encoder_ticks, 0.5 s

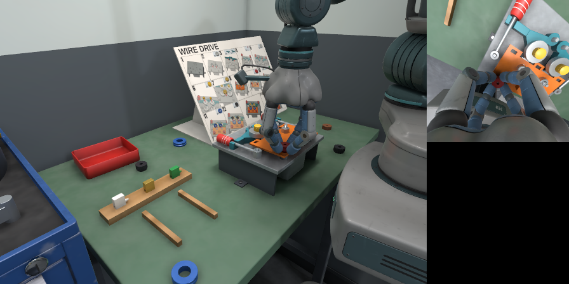R joints 76 -121 0 129 0 50 158, 297 38 109, 0 0 -100, -39 -92 0, 18, tips 0 -18 156, 18 0 157, 0 19 157, -19 0 157. Torso joints 572. Base. Camera 133 524 364, 52 -72 -45, -82 -58 -1
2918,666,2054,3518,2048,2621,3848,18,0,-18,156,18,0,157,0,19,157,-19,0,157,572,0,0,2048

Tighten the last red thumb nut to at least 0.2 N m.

2861,707,2022,3552,2048,2619,3517,32,0,-26,157,26,0,157,0,26,157,-27,0,157,572,0,0,2048
